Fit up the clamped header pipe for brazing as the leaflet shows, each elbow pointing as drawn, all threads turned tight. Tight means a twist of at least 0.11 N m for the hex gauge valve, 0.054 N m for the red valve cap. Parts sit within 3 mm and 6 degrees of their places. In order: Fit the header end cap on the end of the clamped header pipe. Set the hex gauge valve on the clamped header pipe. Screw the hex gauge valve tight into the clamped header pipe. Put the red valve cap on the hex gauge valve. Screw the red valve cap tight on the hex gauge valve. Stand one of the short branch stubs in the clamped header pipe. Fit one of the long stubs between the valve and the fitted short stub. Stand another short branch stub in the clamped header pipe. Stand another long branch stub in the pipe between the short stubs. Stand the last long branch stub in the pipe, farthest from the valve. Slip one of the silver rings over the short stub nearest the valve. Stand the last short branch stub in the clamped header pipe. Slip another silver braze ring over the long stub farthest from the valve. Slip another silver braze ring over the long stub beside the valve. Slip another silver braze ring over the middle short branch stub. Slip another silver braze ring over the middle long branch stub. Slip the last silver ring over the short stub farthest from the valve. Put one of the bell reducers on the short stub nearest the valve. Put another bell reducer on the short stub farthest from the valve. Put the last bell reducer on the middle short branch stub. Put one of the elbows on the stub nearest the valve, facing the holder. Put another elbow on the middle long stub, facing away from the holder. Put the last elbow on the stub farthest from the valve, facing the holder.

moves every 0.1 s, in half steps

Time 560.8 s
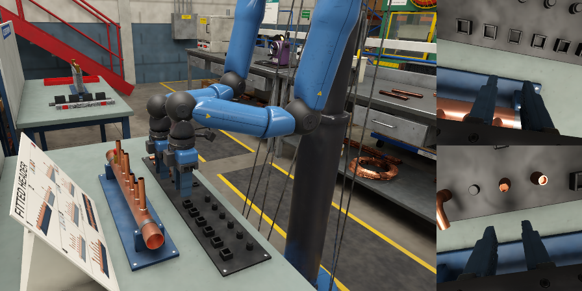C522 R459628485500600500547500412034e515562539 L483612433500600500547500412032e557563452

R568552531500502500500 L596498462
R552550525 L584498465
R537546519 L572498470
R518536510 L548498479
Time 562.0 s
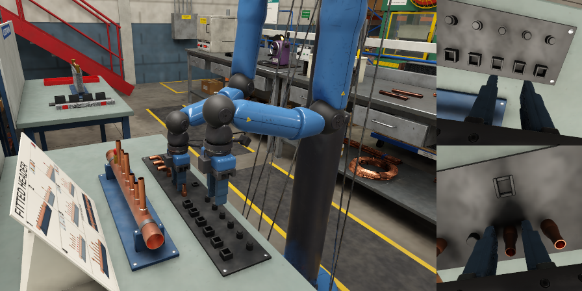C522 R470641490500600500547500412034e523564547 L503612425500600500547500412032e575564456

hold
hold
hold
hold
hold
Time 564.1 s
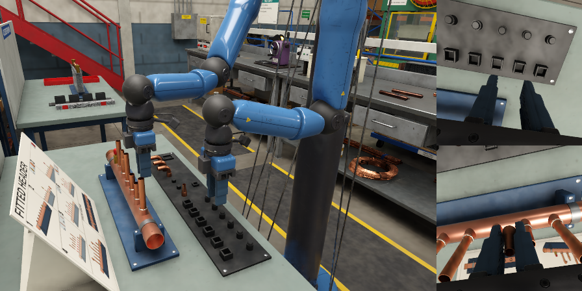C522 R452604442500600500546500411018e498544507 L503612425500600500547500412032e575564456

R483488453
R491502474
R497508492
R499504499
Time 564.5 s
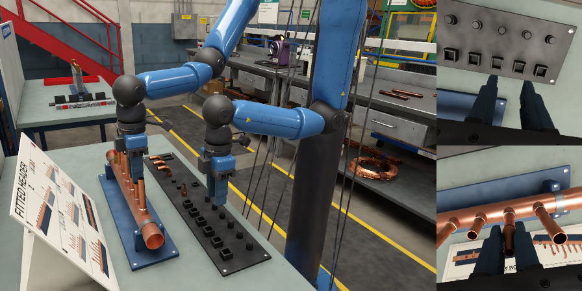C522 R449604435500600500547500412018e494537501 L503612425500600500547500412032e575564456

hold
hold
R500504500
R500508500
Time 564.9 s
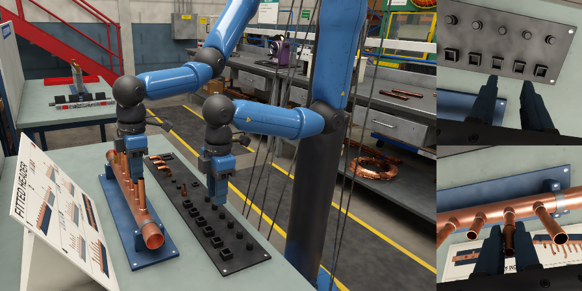C522 R449604435500600500547500412018e494537501 L503612425500600500547500412032e575564456

R500510500
R500508500
R501508501
R501510501
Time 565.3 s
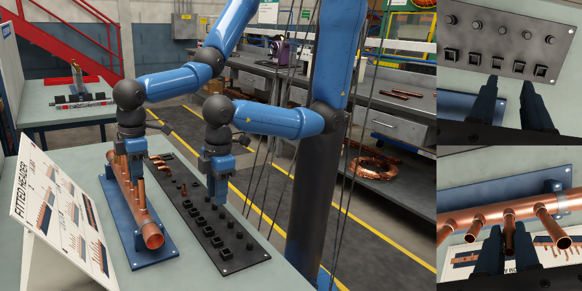C522 R449606435500600500547500412018e494537501 L503612425500600500547500412032e575564456

R500512500
R499510499
R500506500
hold
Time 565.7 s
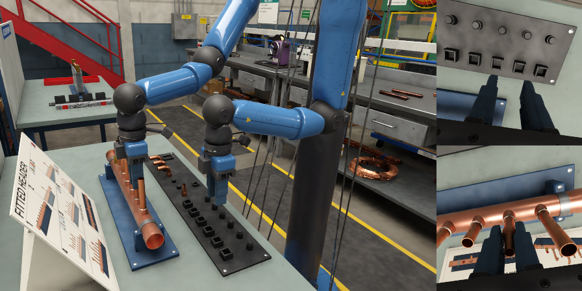C522 R449608435500600500547500412018e494537500 L503612425500600500547500412032e575564456

hold
R501500501500500500516
hold
hold
hold
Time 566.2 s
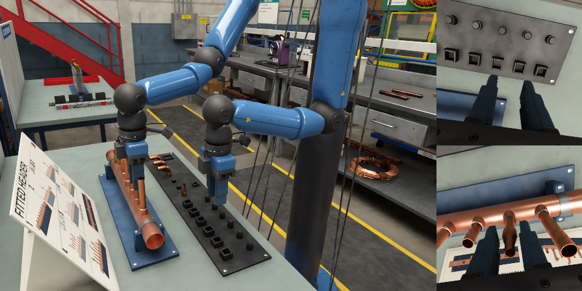C522 R449608435500600500547500412034e494537500 L503612425500600500547500412032e575564456

R500500500
hold
R506502502
R519506509
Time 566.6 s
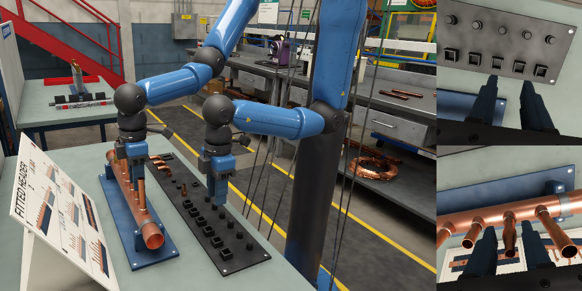C522 R450609435500600500547500412034e494537501 L503612425500600500547500412032e575564456

R537516525
R555524544
R560530562
R557534575
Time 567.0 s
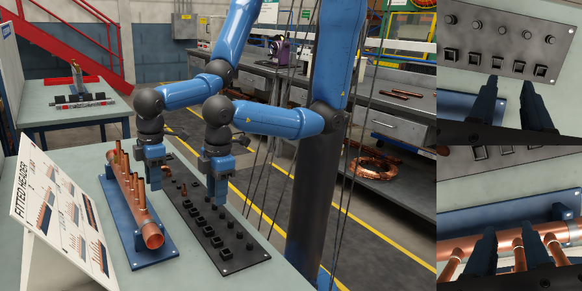C522 R460614444500600500547500412034e503549512 L503612425500600500547500412032e575564456

R550536582
R543536587
R538536587
R532538587
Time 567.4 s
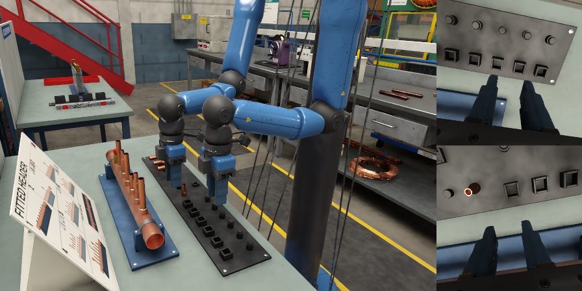C522 R469621461500600500547500411034e514560530 L503612425500600500547500412032e575564456

R527544581
R522548568
R514552547
R505556521
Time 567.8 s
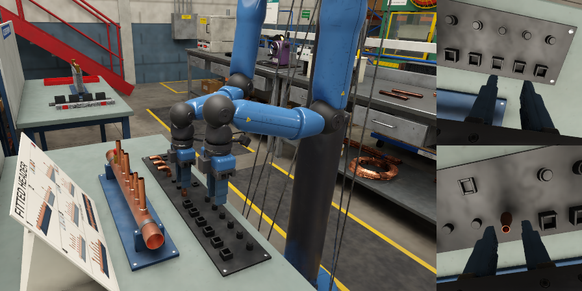C522 R475631477500600500547500411034e522563542 L503612425500600500547500412032e575564456

R502552504
R500536500
R500520500
hold
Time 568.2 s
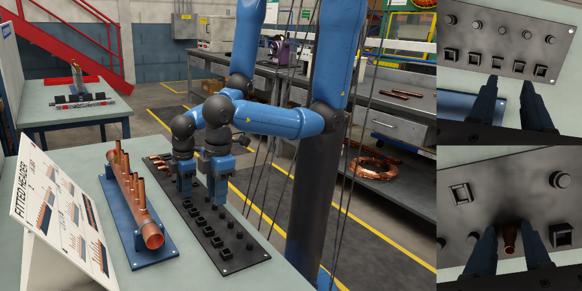C522 R475641479500600500547500412034e521563542 L503612425500600500547500412032e575564456

hold
hold
hold
hold
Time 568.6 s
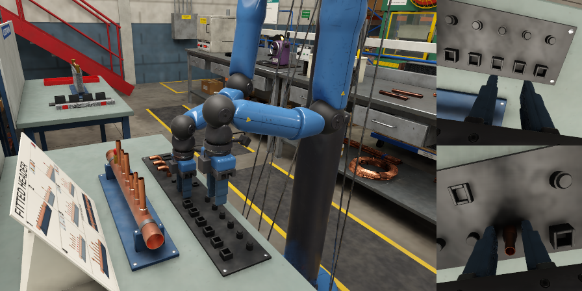C522 R476641479500600500547500412034e521563542 L503612425500600500547500412032e575564456

hold
R499500499
hold
hold
hold
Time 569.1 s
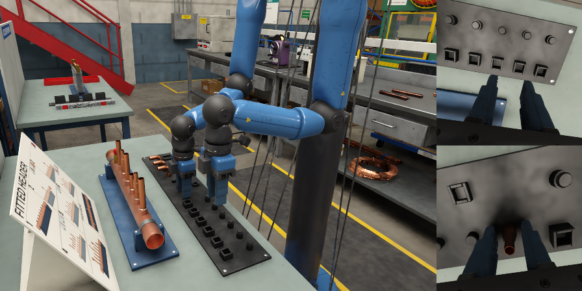C522 R475641478500600500547500412034e521563541 L503612425500600500547500412032e575564456

R501500499500498500466
hold
R500498500
hold
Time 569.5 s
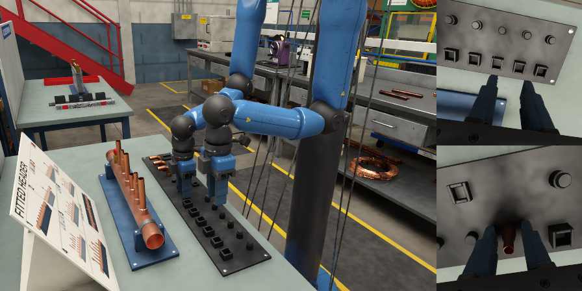C522 R475641478500600500547500412034e521563541 L503612425500600500547500412032e575564456

hold
R500500500
hold
hold
R500490500
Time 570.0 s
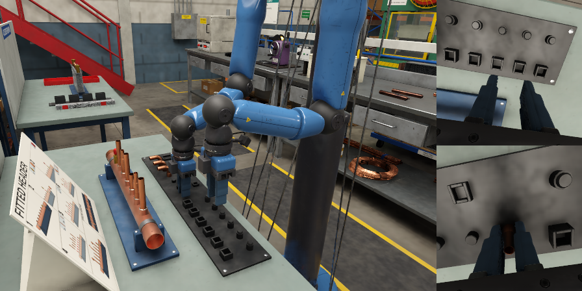C522 R475641478500600500547500412018e521563541 L503612425500600500547500412032e575564456

R500474500
R490452491
R474430475
R458420460
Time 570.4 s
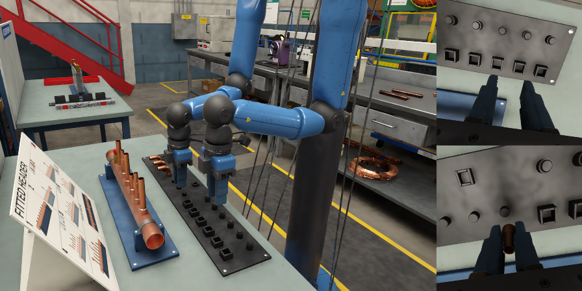C522 R472628475500600500547500412018e520563540 L503612425500600500547500412032e575564456

R446424449
R438430440
R435434437
R435438437
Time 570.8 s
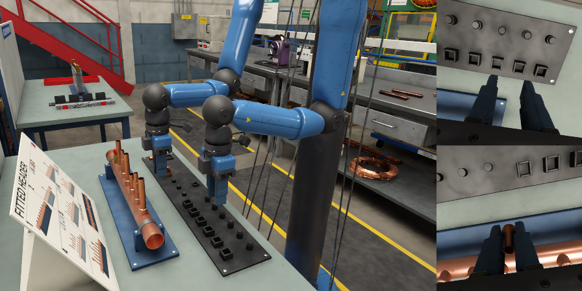C522 R460615463500600500547500412018e509557526 L503612425500600500547500412032e575564456

R435440437
R440446441
R445458448
R458478460500500500500
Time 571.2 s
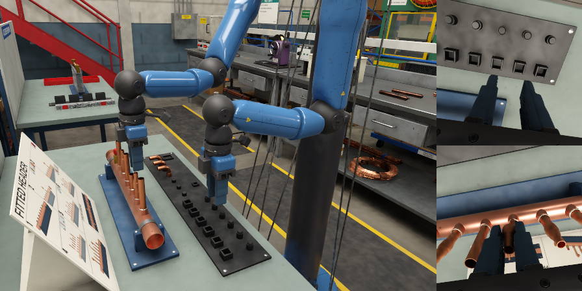C522 R446603450500600500547500412018e496546512 L503612425500600500547500412032e575564456

R476500476
R489508488
R497504497
hold
